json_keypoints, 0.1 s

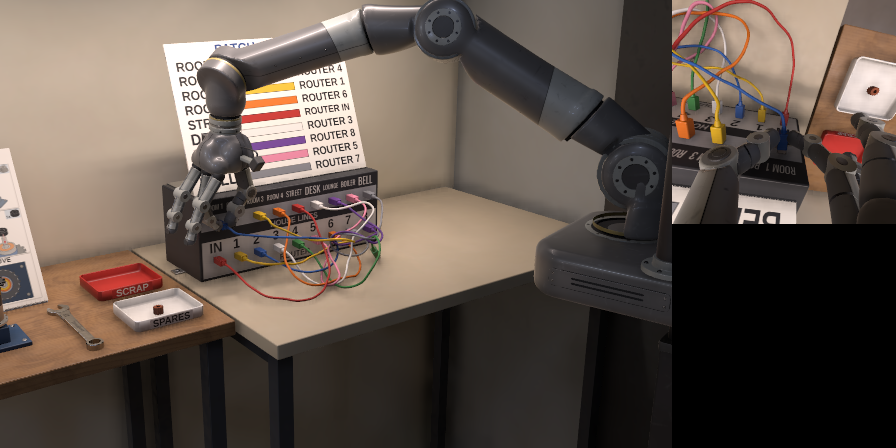R 741 281 133, 12 -4 -99, 14 99 -2, 8, tips 0 -18 175, 30 96 176, 0 14 177, -30 95 176. Base. Camera -402 1373 604, 59 -75 -29, -78 -62 0
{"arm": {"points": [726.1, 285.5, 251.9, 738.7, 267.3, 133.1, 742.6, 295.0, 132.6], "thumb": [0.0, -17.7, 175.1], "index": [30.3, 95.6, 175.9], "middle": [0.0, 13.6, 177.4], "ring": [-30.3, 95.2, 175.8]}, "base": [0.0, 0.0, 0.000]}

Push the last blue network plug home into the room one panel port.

{"arm": {"points": [728.0, 284.6, 251.5, 743.4, 270.1, 132.9, 746.2, 289.9, 132.6], "thumb": [0.0, -14.7, 174.1], "index": [30.3, 95.4, 176.0], "middle": [0.0, 9.6, 176.4], "ring": [-30.3, 95.5, 175.6]}, "base": [-0.1, 0.0, 0.000]}
